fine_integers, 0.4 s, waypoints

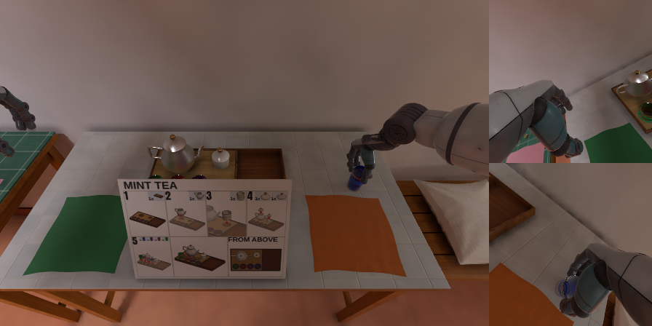R 658 -396 79, -31 -3 -95, 95 8 -31, 52, tips 21 21 153, 30 91 154, 6 94 154. L 557 537 343, -1 -1 -100, -99 -13 1, 70, tips 22 -13 154, 30 -103 154, 6 -103 154. Base. Head 0 49. Camera 135 0 724, 66 0 -75, 0 -100 0
65785,-39551,7947,-19744,-21402,3525,5192,2117,2052,15320,2990,9147,15423,574,9422,15427,55713,53691,34288,23521,-20660,-60,7019,2155,-1257,15351,2952,-10285,15424,609,-10346,15437,0,0,0,-8,8495

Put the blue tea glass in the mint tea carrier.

65787,-39553,7954,-19743,-21402,3526,3247,2360,4480,14897,2913,7629,15131,559,8352,15225,55716,53694,34304,23522,-20660,-59,7023,2160,-1224,15351,2955,-10221,15424,606,-10366,15432,-15,12,0,-7,8490
